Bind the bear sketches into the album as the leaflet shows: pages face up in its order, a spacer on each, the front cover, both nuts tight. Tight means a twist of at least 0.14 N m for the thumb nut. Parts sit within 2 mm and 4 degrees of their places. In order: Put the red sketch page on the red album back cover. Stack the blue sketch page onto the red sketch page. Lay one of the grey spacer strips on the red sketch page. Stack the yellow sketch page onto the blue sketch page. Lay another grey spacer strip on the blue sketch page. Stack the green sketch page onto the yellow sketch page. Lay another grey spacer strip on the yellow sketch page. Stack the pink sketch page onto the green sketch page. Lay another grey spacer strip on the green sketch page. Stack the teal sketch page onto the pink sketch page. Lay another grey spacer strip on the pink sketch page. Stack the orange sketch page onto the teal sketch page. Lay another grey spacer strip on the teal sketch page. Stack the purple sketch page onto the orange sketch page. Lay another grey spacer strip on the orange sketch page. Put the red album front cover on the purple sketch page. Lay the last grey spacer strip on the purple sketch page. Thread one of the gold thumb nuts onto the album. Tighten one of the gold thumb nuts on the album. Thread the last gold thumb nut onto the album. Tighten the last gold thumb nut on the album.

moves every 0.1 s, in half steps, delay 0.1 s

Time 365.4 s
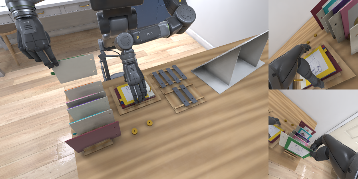C552 R426579346500600500539500408000t515540624i523554625m507554625r490542556l478542551e350542409 L492632355503600497462504592096t516527615i521379614m504378615r488380613l471383593e552579418

L501452502l500498498
R501498502 L501456502
L501464502
L502480503
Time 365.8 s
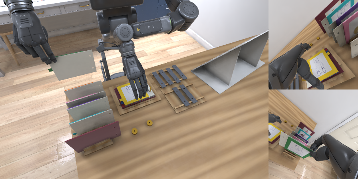C552 R426577346500600500539500408000t515540624i523554625m507554625r490542556l478542551e350541409 L492623355503600497462504592096t515529613i521378613m504377615r487377611l471382591e552575417

L501490502l500499499
L501496502
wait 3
R502496503
hold
hold
Li500501501
